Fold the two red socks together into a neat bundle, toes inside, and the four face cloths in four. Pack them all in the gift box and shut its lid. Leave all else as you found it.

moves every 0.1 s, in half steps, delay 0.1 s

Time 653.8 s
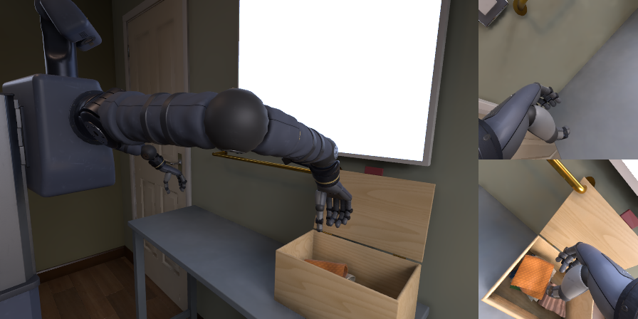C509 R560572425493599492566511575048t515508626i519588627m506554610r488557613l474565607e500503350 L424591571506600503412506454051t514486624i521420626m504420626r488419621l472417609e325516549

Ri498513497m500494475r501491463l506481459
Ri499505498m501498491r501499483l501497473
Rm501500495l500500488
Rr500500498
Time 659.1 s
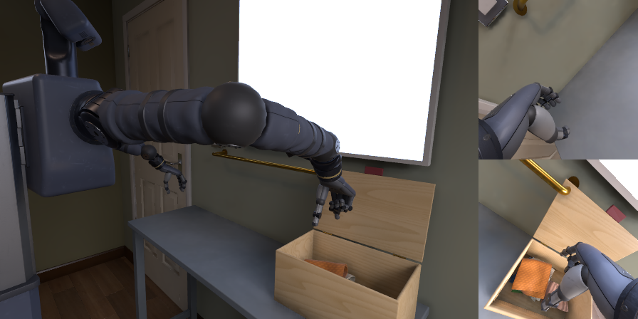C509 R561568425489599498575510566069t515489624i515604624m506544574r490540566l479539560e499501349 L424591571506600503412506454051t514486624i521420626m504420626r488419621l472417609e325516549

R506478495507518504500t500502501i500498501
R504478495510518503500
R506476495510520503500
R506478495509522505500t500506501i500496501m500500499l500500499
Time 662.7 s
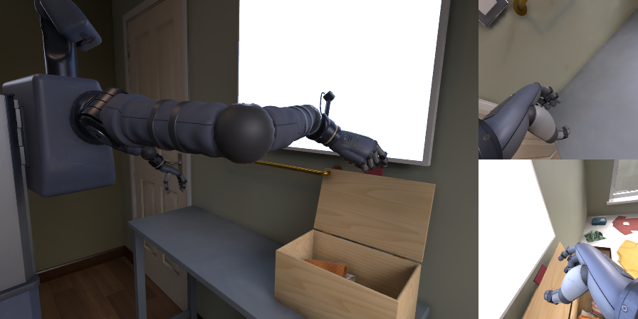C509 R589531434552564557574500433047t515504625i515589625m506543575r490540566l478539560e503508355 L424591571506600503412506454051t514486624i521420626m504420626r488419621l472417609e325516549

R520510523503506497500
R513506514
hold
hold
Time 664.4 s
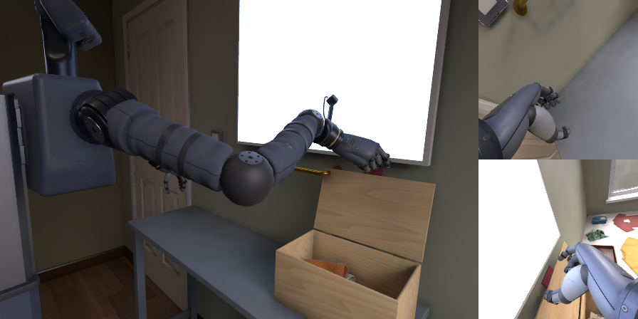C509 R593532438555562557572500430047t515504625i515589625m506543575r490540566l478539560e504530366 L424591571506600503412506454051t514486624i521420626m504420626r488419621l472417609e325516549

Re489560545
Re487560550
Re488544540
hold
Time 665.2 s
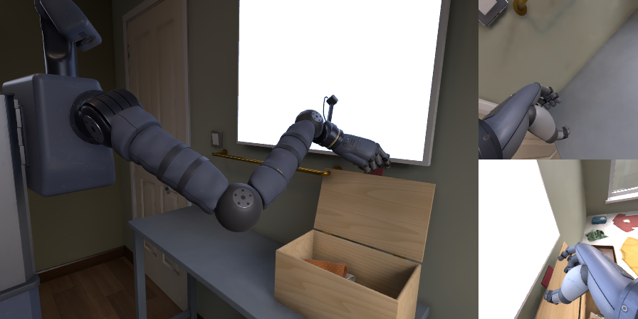C509 R593533438555562557572500430047t515504625i515589625m506543575r490540566l478539560e501545377 L424591571506600503412506454051t514486624i521420626m504420626r488419621l472417609e325516549

R505504506
R506506508t499500500
R506508508t500501500
R506508508t500499500i500499500
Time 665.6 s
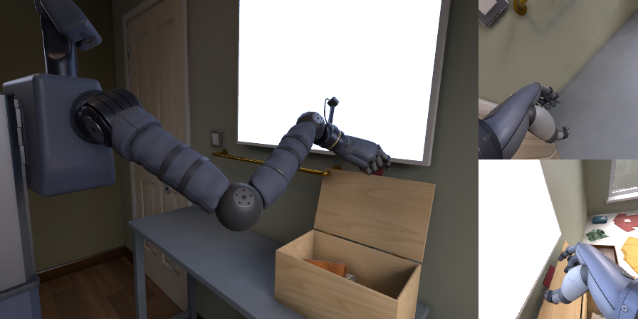C509 R594534439555562557572500430046t515505624i515589625m506543575r490540566l478539560e501546379 L424591571506600503412506454051t514486624i521420626m504420626r488419621l472417609e325516549

R508508507t500501500
R508508507t500499500i500499500
R506508508t500505500i500494500m500500499r500500499l501500499
R506506508t500502500i500499500l501500500
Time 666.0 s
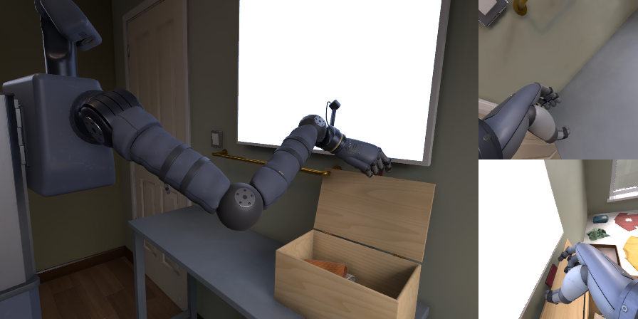C509 R596536441555562557572500430046t515505624i515588625m506543575r490540566l478539560e502546380 L424591571506600503412506454051t514486624i521420626m504420626r488419621l472417609e325516549

R507506506t500504500i500495500l500500499
R507506506t500500499i500502500l500500501
R505506506t500499500l500500501
R505504506t500499500l501500500
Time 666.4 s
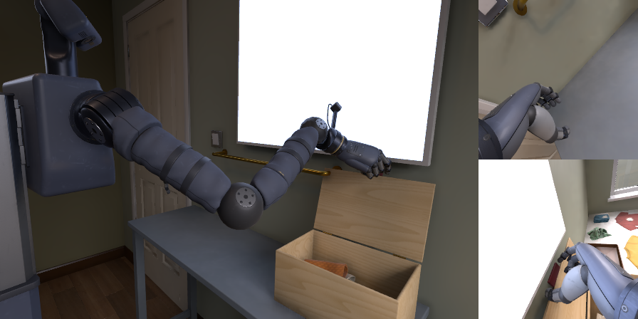C509 R597537442555562557572500430041t515508624i515585625m506543574r490540566l479539560e502546382 L424591571506600503412506454051t514486624i521420626m504420626r488419621l472417609e325516549

hold
R500500500
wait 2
Rt500504500i500495500
Rt500505500
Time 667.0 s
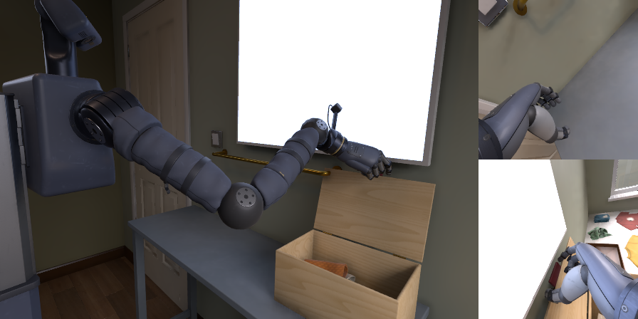C509 R598538443555562557572500430043t515507624i515586625m506543574r490540566l479539560e502546383 L424591571506600503412506454051t514486624i521420626m504420626r488419621l472417609e325516549

Rt500501500i500499500
Rt500505500i500495500l500500499
Rt500502500i500496500l499500500
Rt500504500i500495500r500500501l500500501
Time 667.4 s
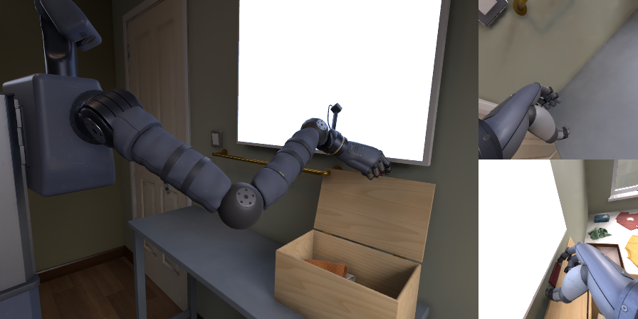C509 R598538443555562557572500430037t515511624i515582625m506543574r490540566l479539559e502546383 L424591571506600503412506454051t514486624i521420626m504420626r488419621l472417609e325516549

Rt500504500l500500501
Rt500503500i500496500r500501500l501500500
Rt501507499i501491499m500500498r500500498l500500498
Rt501512498i501486498m500500497r500500497l501500497
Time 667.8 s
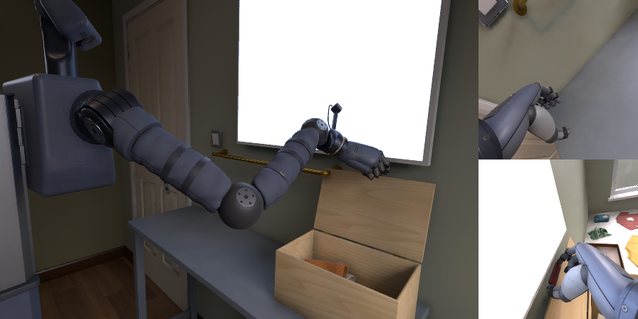C509 R598538443555562557572500430030t515515624i515578625m506543574r490540566l479539560e502546383 L424591571505600503412506454051t514486624i521420626m504420626r488419621l472417609e325516549

Rm500500497r500500497
Rt501514498i502484497m500500497r500500497l501501497
Rm500500497r500500497
Rm500500497r500500497l500500498
Ri501485498m500500497r500500497l500500498
hold
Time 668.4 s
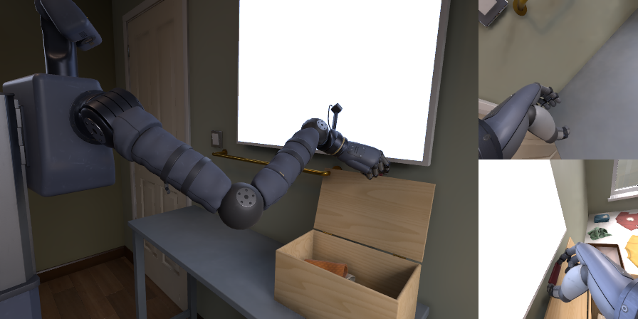C509 R598538443555562557572500430028t515517624i516576625m506544568r490540561l479540555e502546383 L424591571505600503412506454051t514486624i521420626m504420626r488419621l472417609e325516549

Rm500500497r500501497l500501498
hold
hold
R498500499m500501498r499501499l500501498
R495498496501502498500
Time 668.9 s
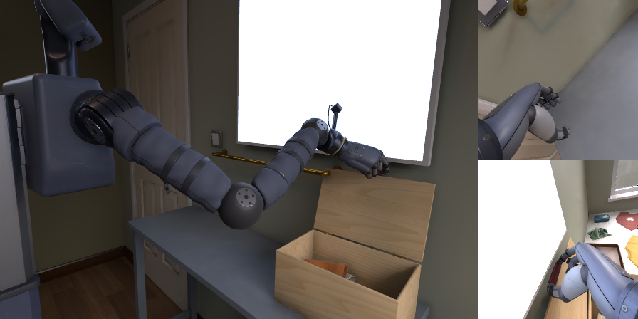C509 R598538443555562557572500430028t515517624i515576625m506544564r490541557l478541552e502546383 L424591571505600503412506454051t514486624i521420626m504420626r488419621l472417609e325516549

R492496493
R492496493m500501499r500501499
R488496490
R487494488
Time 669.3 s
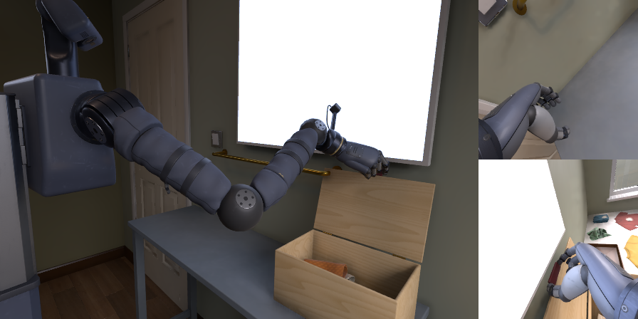C509 R597538442556561556571500430029t516517624i515577626m506545563r490542556l478541551e501547382 L424591572505600503412506454051t514486624i521420626m504420626r488419621l472417609e325516549

R486492490501498498500
R488494492
R490496493t501510499i502487498r500501500
R492498491t499493502i499508502m500498509r500498507l501498506
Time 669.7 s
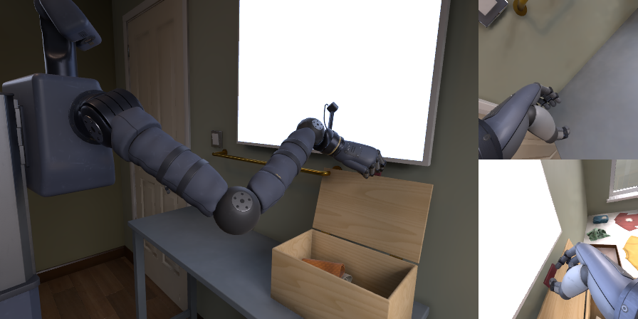C509 R594537440556560557572499430010t516529622i516563623m506545562r490542556l478541551e500547379 L424590571506600503412506454051t514486624i521420626m504420626r488419621l472417609e325516549

R492500491m500499509
R494498492
Rt500497500m500501504r500500502l500500502
Rr500500502l500500502
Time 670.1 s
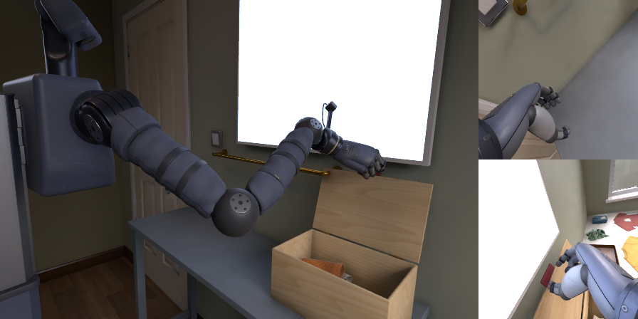C509 R593536438556560557572499430022t515521624i515573626m506544571r490540563l479539557e500548377 L424591571506600503412506454051t514486624i521420626m504420626r488419621l472417609e325516549

Rr500500502
R500500500m500500501r500500502l500500502
R496504493499500502500m500499501r500500502
R492506485497500503500r500500501
R491508481497500503500
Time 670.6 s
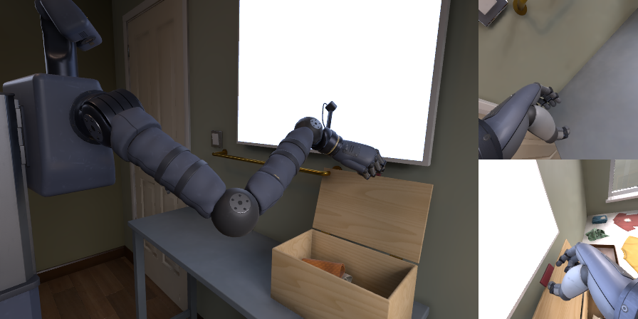C509 R593537437556561557572500430022t515521624i515573626m506544573r490540566l478539559e499548377 L424591571505600503412506454051t514486624i521420626m504420626r488419621l472417609e325516549

R490510478497502503500
R490512476497502503500
R490512476496502505500
R493514475494500507500
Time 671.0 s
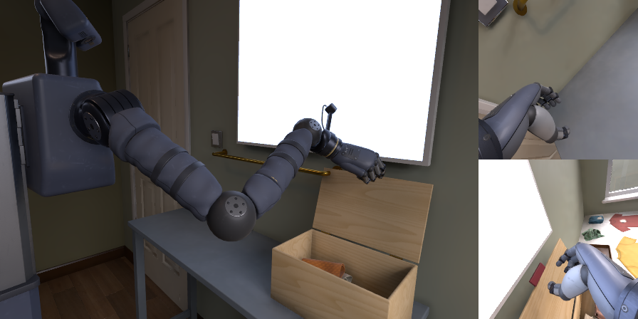C509 R590539432554564554571500429022t515521624i515573626m506543574r490540566l478539559e497548372 L424591571506600503412506454051t514486624i521420626m504420626r488419621l472417609e325516549

R493516473494500507500
R497518474494502507500
R499520477494502507500
R503522476494500507500
